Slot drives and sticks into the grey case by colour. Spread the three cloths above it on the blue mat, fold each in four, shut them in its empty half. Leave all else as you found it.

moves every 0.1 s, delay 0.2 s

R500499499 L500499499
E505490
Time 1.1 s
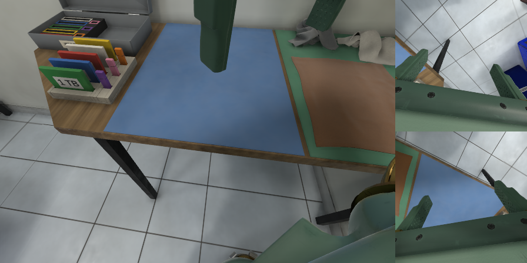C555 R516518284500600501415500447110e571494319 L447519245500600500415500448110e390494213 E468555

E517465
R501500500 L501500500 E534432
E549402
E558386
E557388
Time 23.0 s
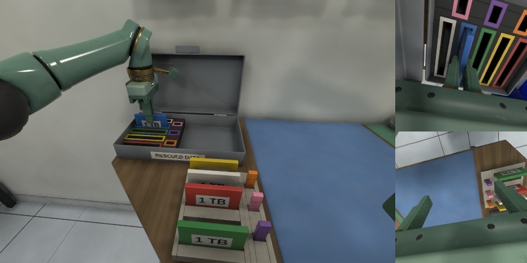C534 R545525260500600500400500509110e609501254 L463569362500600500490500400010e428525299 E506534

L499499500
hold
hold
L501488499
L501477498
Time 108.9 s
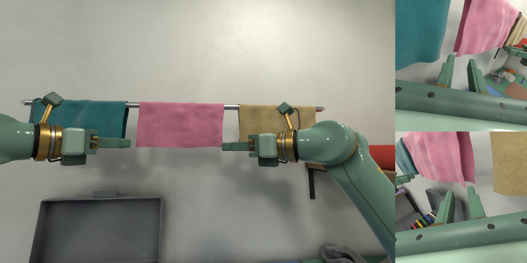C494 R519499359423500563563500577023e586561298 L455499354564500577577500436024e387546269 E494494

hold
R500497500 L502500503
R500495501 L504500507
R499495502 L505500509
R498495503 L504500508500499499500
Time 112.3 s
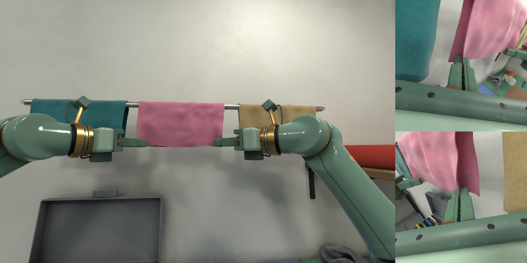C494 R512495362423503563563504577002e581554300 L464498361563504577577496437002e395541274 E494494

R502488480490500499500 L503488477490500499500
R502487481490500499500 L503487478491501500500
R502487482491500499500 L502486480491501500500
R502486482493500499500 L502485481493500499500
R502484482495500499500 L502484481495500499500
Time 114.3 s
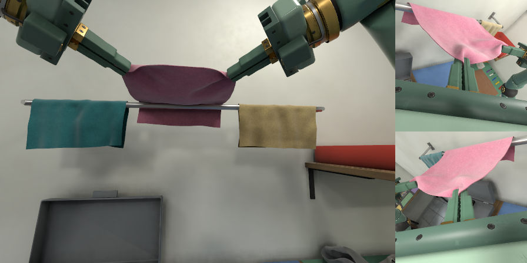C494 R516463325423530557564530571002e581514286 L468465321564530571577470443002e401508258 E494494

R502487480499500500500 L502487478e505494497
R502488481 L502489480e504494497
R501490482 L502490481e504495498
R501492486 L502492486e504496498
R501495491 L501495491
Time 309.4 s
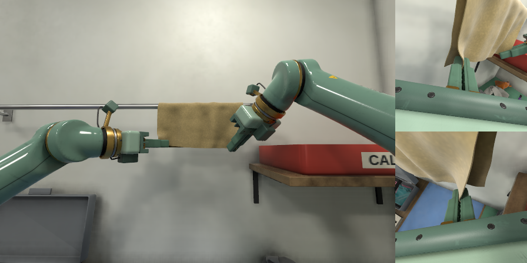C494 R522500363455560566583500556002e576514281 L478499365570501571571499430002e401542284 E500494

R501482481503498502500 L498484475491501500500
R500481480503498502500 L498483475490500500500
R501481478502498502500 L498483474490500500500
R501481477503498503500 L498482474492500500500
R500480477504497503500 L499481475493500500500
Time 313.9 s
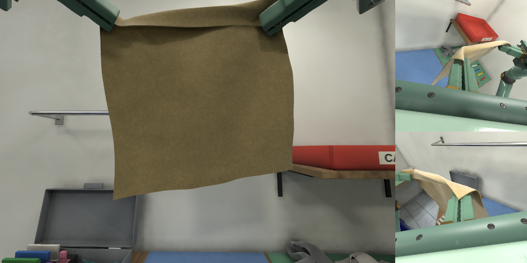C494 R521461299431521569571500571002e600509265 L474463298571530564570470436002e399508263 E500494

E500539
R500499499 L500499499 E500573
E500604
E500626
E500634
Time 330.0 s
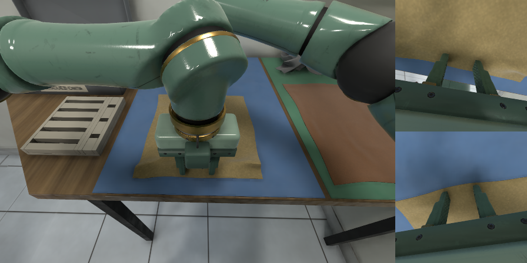C549 R502573347500600505600500500045e557525297 L499575288500600500600500499044e428525297 E500549

R500501500500500499493 L500501499500500500493
hold
hold
R500502500 L500502500
R500502500500500500495 L499502500500500501495
hold
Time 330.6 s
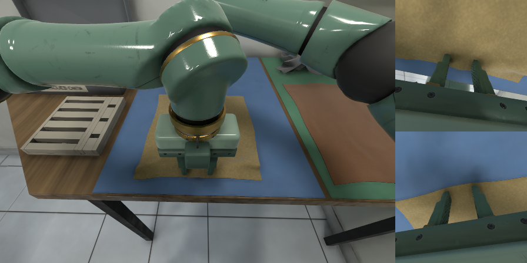C549 R502573347500600505600500500038e556525297 L500575288500600500600500499037e428525297 E500549

hold
hold
R501502500500500499495 L500502500500500500494
hold
hold
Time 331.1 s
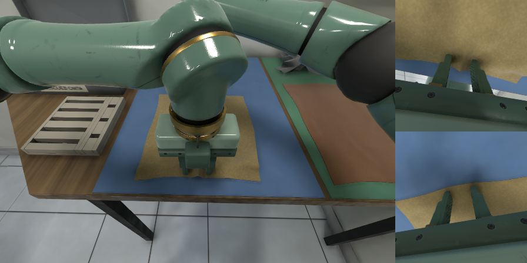C549 R502573347500600505600500500029e556525297 L500575288500600500600500499028e428525297 E500549

hold
R501502500500500500494 L499501500500500501495
hold
L500502499
hold
R501503500501500499495 L500502500500500500494
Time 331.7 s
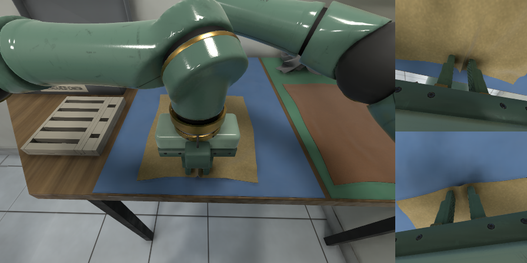C549 R502573347499600505600501500023e556525297 L500575288500600500600500499023e428525297 E500549

hold
R501502500
hold
R501502500500500499494 L499502500500500501495
hold
hold
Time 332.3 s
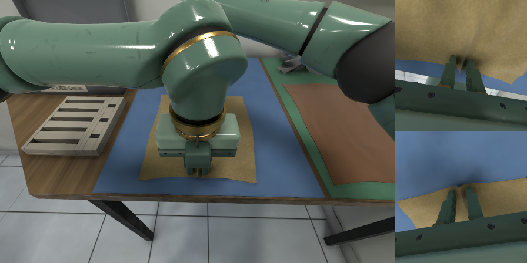C549 R502573347500600506600500500013e556525297 L500575288500600500600500499014e428525297 E500549

hold
R501502500500500500493 L499501499500500500493
R501503500500500500493 L499502499500500500493
R501502500500500500495 L500502500500500500495
hold
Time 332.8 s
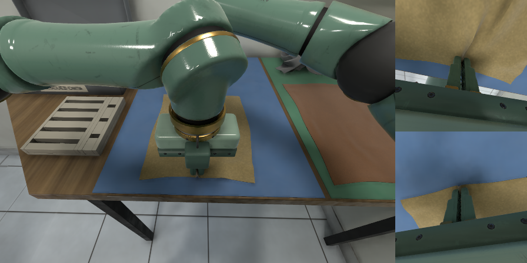C549 R502573347500600506600500499004e556525297 L499575288500600500600500499004e428525297 E500549

hold
hold
R500503500
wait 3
R500496499 L499496500
R499490499 L498489499500499501500
R497482498501499500500 L497481499
R495477498502499501500 L496477498500500502500
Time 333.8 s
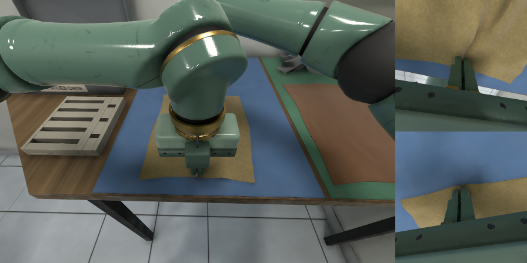C549 R502572347500600506600500499002e556523296 L499573288500600500600500499002e428524296 E500549

R491476499503500503500 L492477499500500504500
R487478499503501505500 L489477499500500505500
R485478499503500505500 L486478499500500505500
R484479500502500505500 L484479499500500505500
R483480500502500505500 L484480499500500506500
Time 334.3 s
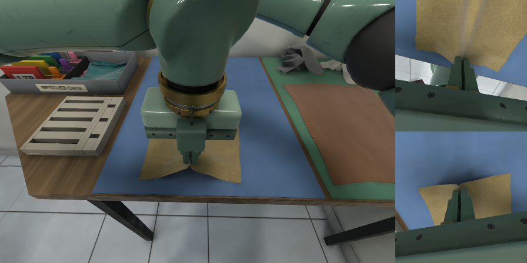C549 R497560346495599510600505500002e554518295 L495562288494600500600506500002e427513293 E500549

R482480500502500506500 L484480499500500506500
R482480499502500506500 L483480499500500506500
R482481499502500506500 L482481499499500506500
R483483499502501506500 L484483499500500505500
R486485500502501505500 L487484499500500505500
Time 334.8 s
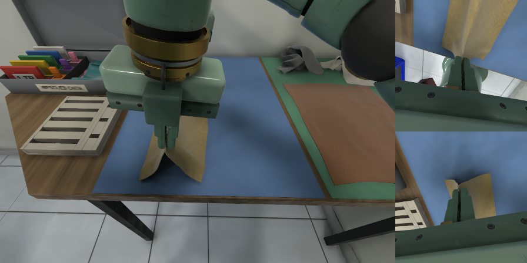C549 R488549346485598513599515500002e548514293 L486551288483599500599517500002e423503288 E500549

R489488500501500504500 L491487498500500505500
R493491500501500504500 L494491499500500504500
R501496499500500503500 L501497500500500503500
R509501499499500502500 L509501499500500503500
R515505500499499503500 L515505499500500503500
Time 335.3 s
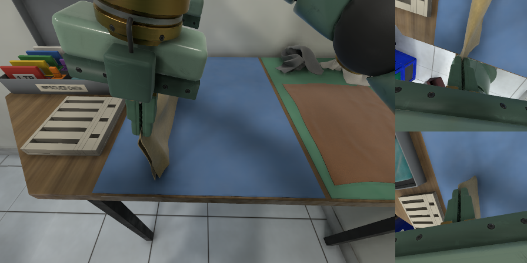C549 R482543347477596516597523500002e547513293 L480544288476597500597524500002e423496285 E500549

R517507500498499504500 L518507500501500503500
R518510499498500504500 L518510500501500504500
R517511499499500504500 L517512499500500504500
R516512499499500504500 L516513499500500504500
R515514499498499504500 L515513500500500504500
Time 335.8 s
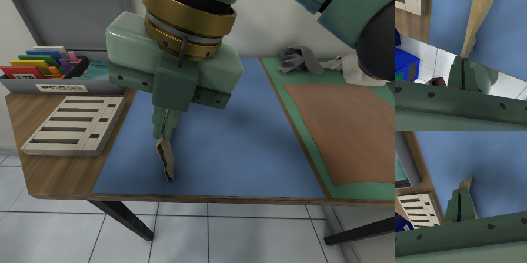C549 R490547347471595513596529500002e560518295 L489548288469595500595531500002e435497287 E500549

R515514499498499504500 L515514500500500504500
R515514499499500504500 L515514499500500503500
R515514499499500504500 L515514499500500503500
R515513499498499504500 L514514500501500504500
R515514499498499504500 L514514500501500504500
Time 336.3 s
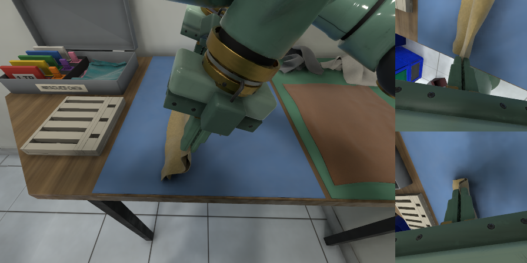C549 R498555346464593511593537500002e572526296 L497556288462593500593538500002e447500289 E500549

R515515499499499504500 L514514499500500504500
R514514500499499504500 L514514499500500503500
R514514499499500504500 L514515499500500503500
R513515499499500504500 L514515500500500504500
R513514499499499504500 L513515500501500504500
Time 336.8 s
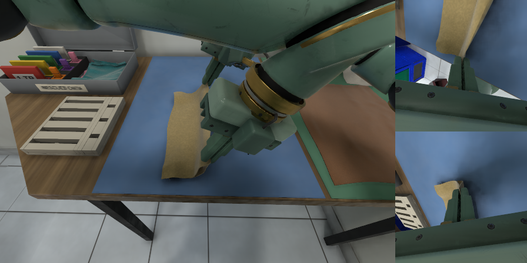C549 R507563347457590508590544500002e582534295 L505564288455589500589545500002e459504288 E500549

R513513499499499503500 L512514499501500503500
R511512499499500502500 L511512499
R508509499499500502500 L509509499500500501500
R506506500 L506506500
R504503499499499501500 L503503500
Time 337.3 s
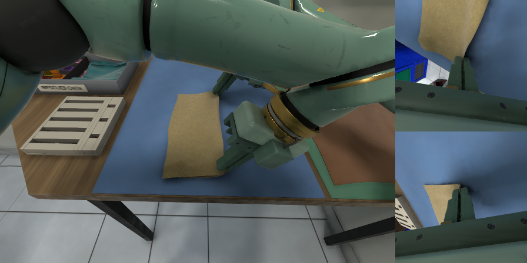C549 R513570346451587506587549500002e589540292 L512572288450587500587550500002e469509287 E500549

hold
R500501499
hold
R500501499500500499512 L500499499500500501512
R500499499e499503500 L500498499
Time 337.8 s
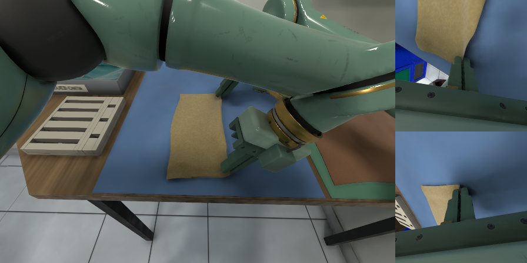C549 R515571347450586505587550500002e589541292 L513573288450587500587550500002e470510287 E500549

R503500500500501499503 L501498499500501500503
R505498500 L505497500
R508495500500500499503 L507493499500500500503
R508487499 L508487499
R507482499500501500503 L507482499501499499500
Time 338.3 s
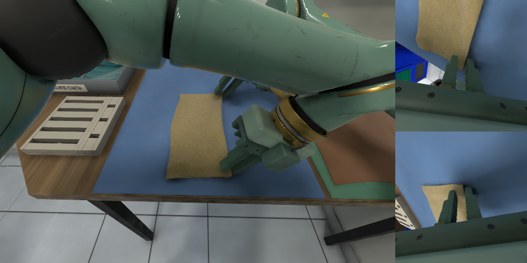C549 R516570346451587505587549500017e590541292 L514572288449586500586551500018e472508285 E500549

R506482498498505499500 L502483499502495496500
R504484496496509497500 L496486499503491493505
R502487492495511495500 L487489499504489491500e470501514
R501488488495512495505 L481491499505488491500e463504516
R501490485494512495500 L477492500505488491500e460506515
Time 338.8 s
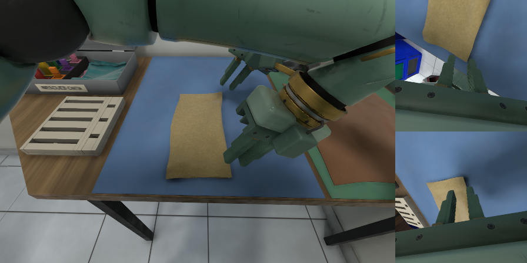C549 R519561345455589506588546488020e591535291 L514564288458591499590542512023e465505286 E500549

R502492483494512495500 L475493500504488491504
R501494482495512495500 L475496499504487491500
R501496482495512496504 L477498500504487492500
R501497483494513497500 L481498500504487493500
R501498484494513497500 L485499499503487494504
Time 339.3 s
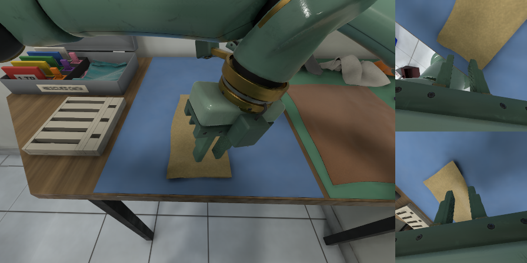C549 R520559336464593507586535462029e593531290 L501562289475597499590524537027e443510294 E500549

R500500484495514497500 L487500499502486495500
R500501484496514498503 L488500499502485495500
R500500484496514498500 L489501499502485496500
R500501484495515498500 L489501499502485496500
R499501484495515498500 L489501499502484496500
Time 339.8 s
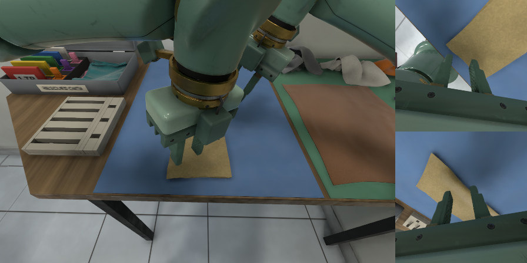C549 R520559328470595507573527438032e595531290 L494562289486599499578512561031e430516295 E500549

R498501484495514498500 L489501498501484496504
R498502483496514498500 L490502498501485496500
R498502481496515498504 L491502499502485496500
R499502481495515498500 L493502499502485496500
R498503481495514498500 L494503499502485495500
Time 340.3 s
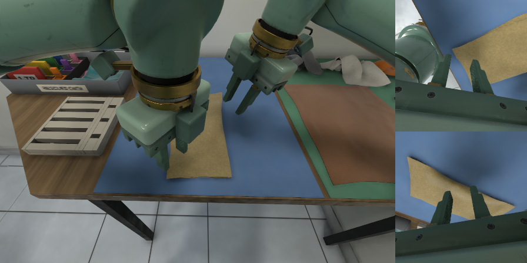C549 R519560319476597507553519417036e595532289 L488563288495600499557504582035e421523295 E500549

R497503479496514498500 L495503499502485495500
R497503478496514498500 L496503499502485496503
R497503477496515498500 L499503499502485497500
R496505475496514498503 L500504499501485497500
R494508472496513497500 L502507498501486498500
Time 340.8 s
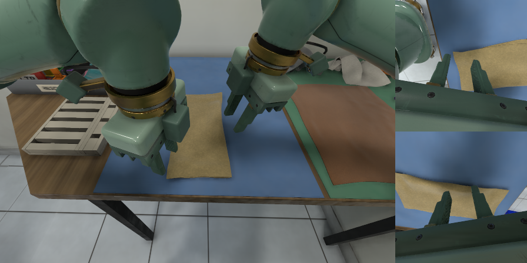C549 R518562307481598505528510404036e594534290 L486565288503600503530497595038e416529294 E500549

R492510470497513497500 L504509498500487500500
R492512469498512497500 L506510498500488500500
R492512472499511498500 L506510498500489500500e508513504
R493510477499509498500 L505509498500492500500
R495507483499506498500 L504506499500494500500
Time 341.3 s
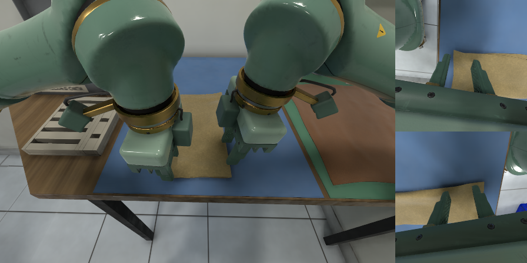C549 R514568292487599505504506400039e589538292 L488569287504600504506496600038e418535296 E500549

R497503490 L502502498
R499500497499500500500 L501500499
hold
hold
R500500499 L500500499
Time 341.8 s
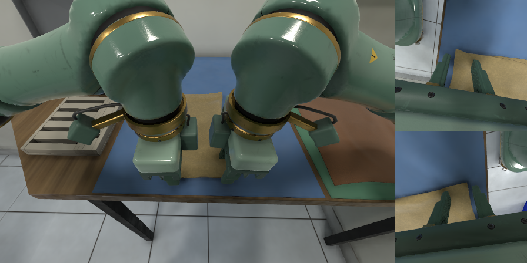C549 R513570287489599504499504400039e587539293 L489571287504600504501496600038e419536296 E500549

R500503500 L501503499
R500506501500499501500 L501507499
R500508500 L501508500
R500507499 L501508500
R500505500 L500506499500499500500
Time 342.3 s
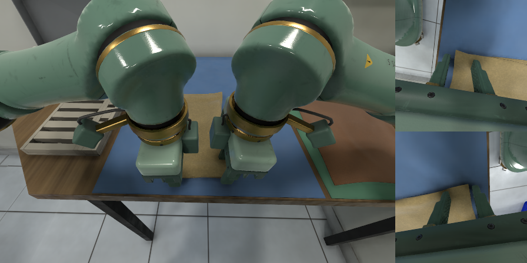C549 R513572288488599504500504400039e587541293 L490574287504600504501496600038e419538296 E500549

R500503500 L500503499
hold
hold
R500502500
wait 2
R500502500501500500495 L500502500500500500496
R500502501
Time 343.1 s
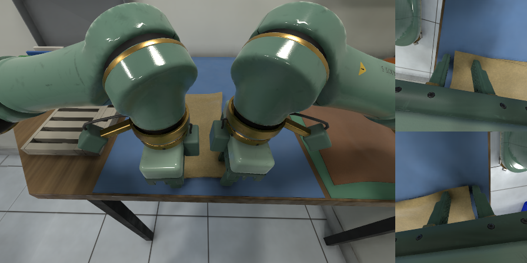C549 R513573288488599504500504400039e588542293 L490575287504600505500495600038e420539296 E500549

R500502502500500500491 L500502501499500500493
R500502503 L500502502
R500502503500500500495 L500502502499500500495
R500501503 L500502503
R500502502500500500497 L499502502500501500496
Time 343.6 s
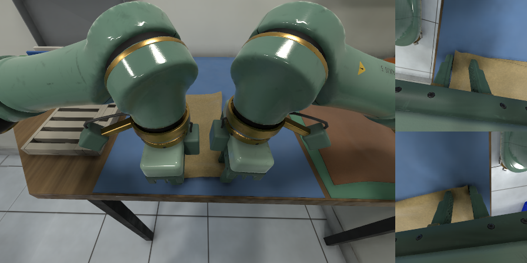C549 R513573289488599504499504400024e588542293 L490575288503600504500496600025e419539296 E500549

R500502503 L499502503
R500502503500500500496 L500502502500500500497
R500501503 L500502503
R500502502500500500497 L500502502499500500495
R500502503 L500502503
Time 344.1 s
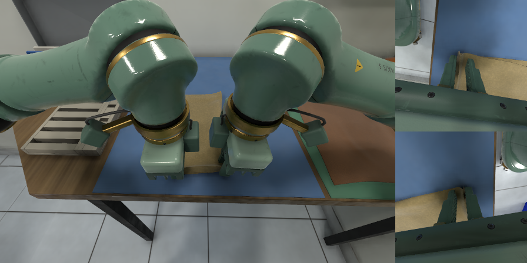C549 R513573290488599504500504400017e588542293 L490575289504600505500495600017e419539296 E500549

R500502503
L500502502
R500501502
hold
hold
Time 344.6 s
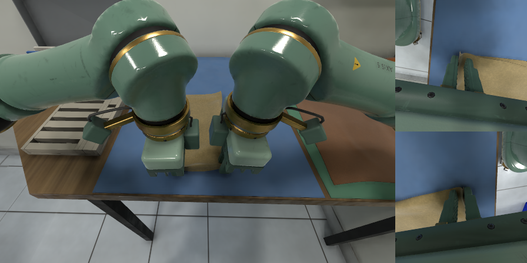C549 R513573291488599504500504400013e588542293 L490575290504600504500496600012e419539296 E500549

hold
R500501502500500500493 L499502502500500500494
R500501504500500500493 L499501503500500500494
L500501503
R500502502
hold
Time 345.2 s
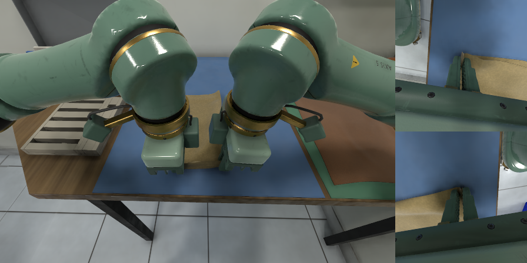C549 R513573291488599504500504400008e588541293 L490574290504600504500496600005e419538296 E500549

R500501502
hold
hold
hold
R500495502 L500496502
R501488504500501501500 L500489504500500499500
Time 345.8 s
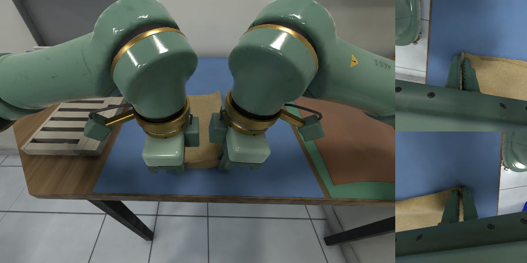C549 R513573292488599504500504400008e588541293 L490574291504600504500496600005e419538296 E500549

R500483506 L500483505
R500479508499500501500 L500479507
R500478511498500500500 L500478510498499499500
R501479514497500500500 L501479513497500499500
R500481516497500501500 L500481516497500500500
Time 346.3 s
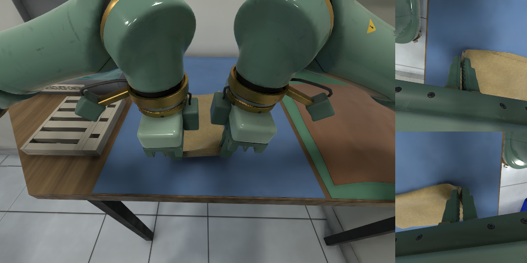C549 R513564296487599502499502400007e587535293 L490566294505600502500498600005e419532296 E500549

R501483517497500501500 L500483518497500500500
R501487519497499500500 L500486518496500499500
R500489520496499500500 L500488519496500499500
R500490521496500500500 L500490521496500499500
R501492521496500500500 L500491522496500499500
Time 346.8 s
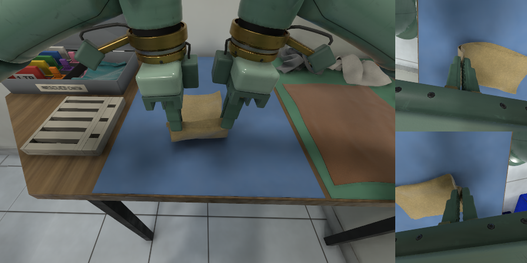C549 R513555306486599495500495400007e586529293 L490557305506600495500505600005e420525295 E500549

R501493522496499500500 L500493523496501499500
R501495523496499500500 L501494523496501499500
R501498523496500500500 L500497523496500499500
R500502522496500500500 L500501523496500500500
R500505523497500499500 L500504523496500500500
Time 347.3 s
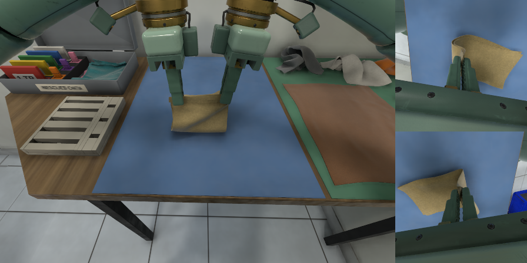C549 R513552318485598485502485401007e581523294 L490554317507599486501514599005e424521295 E500549

R501507523497500499500 L501506523497500500500
R501508521497499500500 L501508522497500500500
R501509520497499500500 L500510520497500500500
R500511519497500500500 L500512519497500499500
R500514518497500500500 L500514519497500499500
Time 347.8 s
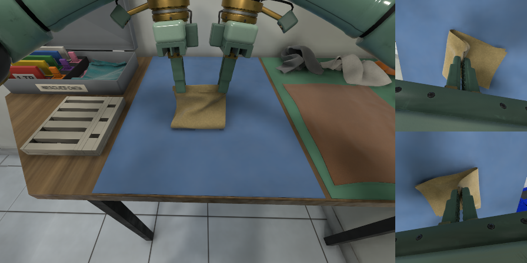C549 R513556331486596477503478403007e572522295 L490558330507597478502522597005e433520296 E500549

R501516516497500500500 L500516517497501499500
R501517515497499500500 L501517516497501499500
R501517513498499499500 L500517514497500500500
R501516511499500499500 L500515511
R500512508499500500500 L500513508500500500500
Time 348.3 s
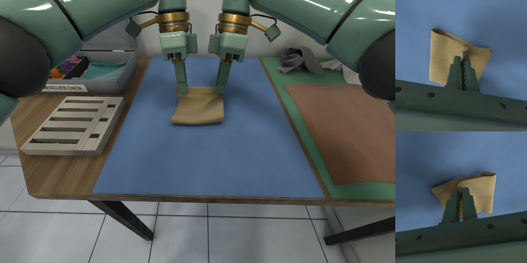C549 R513565340486595471504471404007e561524297 L491567339509595470503530595004e444523297 E500549

R500508505 L500510505500500500500
R500504502 L500504502
L500500500
hold
hold
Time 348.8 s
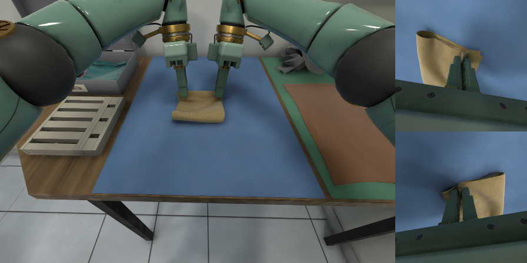C549 R513569342486594469504470405007e557526297 L491571342509595470503530595004e449525297 E500549

R500500499500500499507 L501499499500500500509
R499499499500500499515 L501499499499501500517
L501499500
R500498501500500500508 L501499501500500500508
R500498503 L500498503
R500496504500500500506 L500496505501500500506
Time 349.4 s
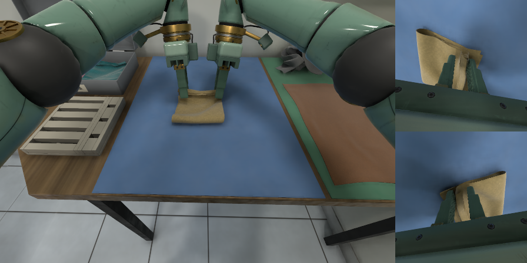C549 R513569343487594469504469405030e555526297 L491571342509595469503531595029e451525296 E500549

R500493506501500500500 L501493506
R500490507502500500500 L501490506502500500500
R500487504503501499500 L500487504504500500500
R500485501505501499500 L499485501505500501500
R500484496506501500500 L499484495505499501500
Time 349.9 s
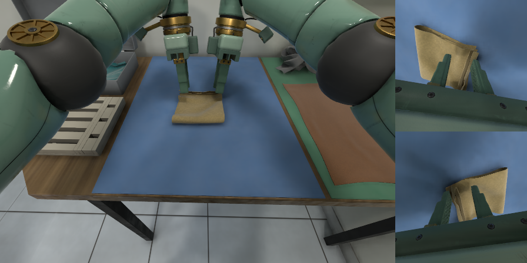C549 R513565346487595471503471404036e549524296 L491567346509596472503528596035e459524294 E500549

R500484490506501500503 L500484489505499500503
R499490492504500500500 L500489491504500499500
hold
R500499499
hold
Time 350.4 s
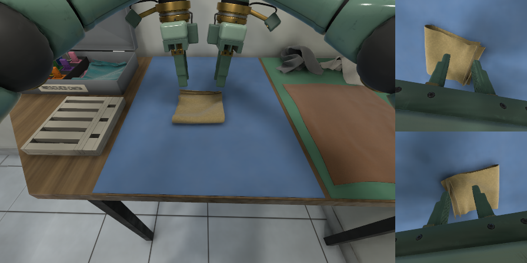C549 R513559344487597480502480402039e560520296 L491561343509598480503520598038e445519296 E500549

hold
hold
hold
R500500494501500500500 L499500494501499501500
R499500488503501500500 L499499489503499501500
R499499482505501500500 L498499484506500501500
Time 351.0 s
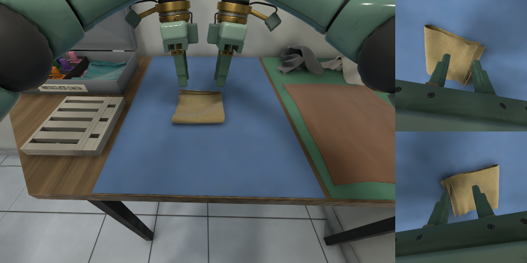C549 R513559343487597479502480402039e562521296 L491561343509597479502521598038e443519296 E500549

R499499479507500500500 L497499480507500501500
R499499478507501500500 L497499479507499500500
R498499478507501500500 L497500478506499500500
R498502476507501499500 L497503477507500501500
R498505476507500498500 L497505476507500501500
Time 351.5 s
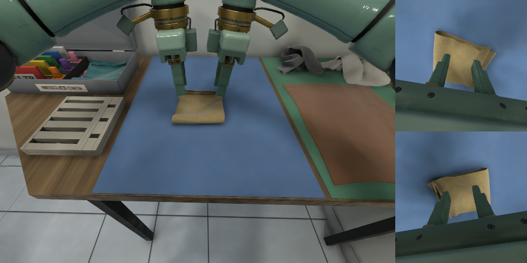C549 R513559333487599492500492400039e576524295 L490561333508599492501508600038e427522296 E500549

R498508479506500498500 L497509479507499500500
R498512484506501499500 L497512484506499500500
R499516489504501499500e506516500 L499517490504500501500
R500519494 L500519495
R500517498500500500500 L500517498
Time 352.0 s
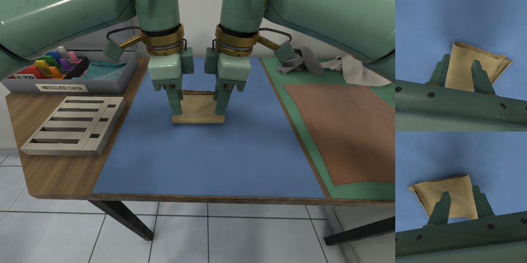C549 R512564323490599505499505400039e582530294 L488566323507600505499495600038e419528295 E500549

R499512499 L500512498500500500500
R500506498 L500506498
hold
hold
hold
